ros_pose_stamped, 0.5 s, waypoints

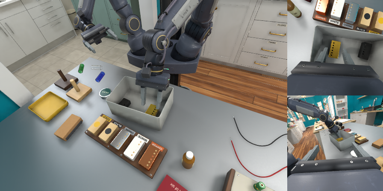R 383 -167 177, 48 86 -15, 86 -50 -10, 110. L 567 116 60, 42 0 -91, 0 -100 0, 48. Camera 889 276 502, -59 -34 -74, -38 92 -12
right_pose: {position: {x: 0.3829, y: -0.1669, z: 0.1771}, orientation: {x: -0.674, y: -0.349, z: -0.544, w: 0.358}}
right_gripper: {position: 0.1100}
left_pose: {position: {x: 0.5672, y: 0.1163, z: 0.0605}, orientation: {x: -0.977, y: 0.002, z: -0.213, w: 0.000}}
left_gripper: {position: 0.0483}

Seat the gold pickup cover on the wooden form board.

right_pose: {position: {x: 0.3832, y: -0.1668, z: 0.1770}, orientation: {x: -0.674, y: -0.349, z: -0.544, w: 0.358}}
left_pose: {position: {x: 0.5618, y: 0.1185, z: 0.0333}, orientation: {x: -0.993, y: 0.059, z: -0.097, w: -0.006}}
